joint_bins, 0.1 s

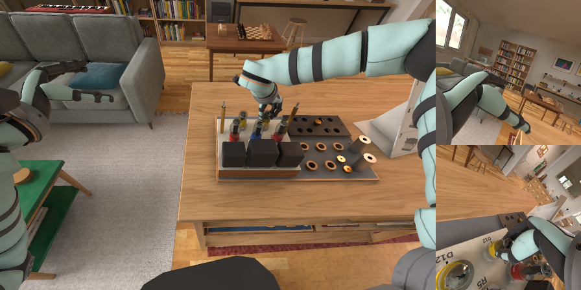R joints 113 57 -113 97 -132 103 -79, 555 -278 119, 0 0 -100, 30 -95 0, 21, tips 15 20 105, 16 55 106, 3 54 105. L joints 38 32 -1 144 50 -96 123, 491 150 325, 59 -75 -30, -81 -53 -25, 81, tips 13 10 103, 18 -89 104, 3 -89 105. Torso joints 215. Base. Camera 157 -16 511, 60 -14 -78, -19 -98 3

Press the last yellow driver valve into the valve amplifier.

127 129 128 129 127 125 127 18 128 128 128 128 128 128 128 128 128 128 128 128 128 128 128 128 255 128 128 128 128 128 128 128 128 128 128 128 128 128
